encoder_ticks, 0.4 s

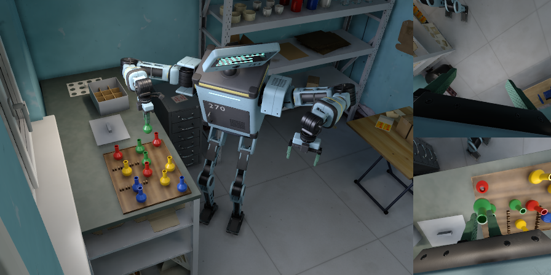R joints 121 84 -84 134 100 -99 92, 331 -361 196, 1 0 -100, 65 76 0, 21. L joints 20 111 12 112 113 -90 25, 378 456 262, 0 0 -100, 0 100 0, 110. Torso joints 439. Base. Camera 1674 485 1376, -72 -27 -64, -38 93 3
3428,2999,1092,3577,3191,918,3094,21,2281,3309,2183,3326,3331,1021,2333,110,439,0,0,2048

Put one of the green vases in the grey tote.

3419,3190,1132,3547,3190,868,2870,0,2281,3309,2183,3327,3330,1021,2333,110,439,0,0,2048
